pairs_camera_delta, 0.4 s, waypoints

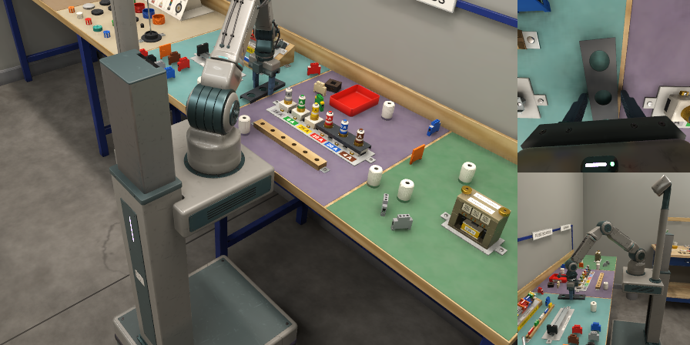R 16 -308 1928, -3 78 62, 73 44 -52, 62. Base. Camera 968, 3 -79 -62

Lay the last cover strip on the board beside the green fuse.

position x=+0 y=+0 z=+0 rotation rx=+0.2 ry=+0.0 rz=+0.1 grip=-51 | base forward=+0 left=+0 turn_left=+0.0
